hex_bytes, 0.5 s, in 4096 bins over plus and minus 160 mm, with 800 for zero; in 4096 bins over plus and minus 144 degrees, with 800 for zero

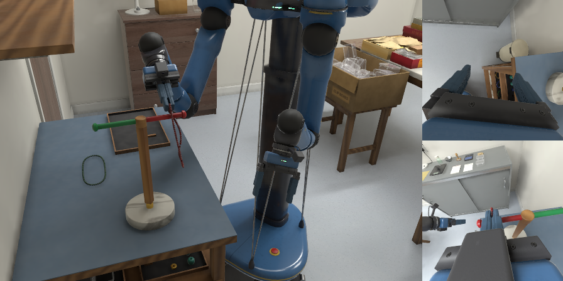R -115 421 926, 28 50 -82, -95 0 -32, 4. L 180 692 877, -23 87 -44, -97 -25 0, 94. Base. Camera 777, 0 50 87, 100 0 0

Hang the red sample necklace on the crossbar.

7C3858820800800800FFF80080080080080080000D800800800
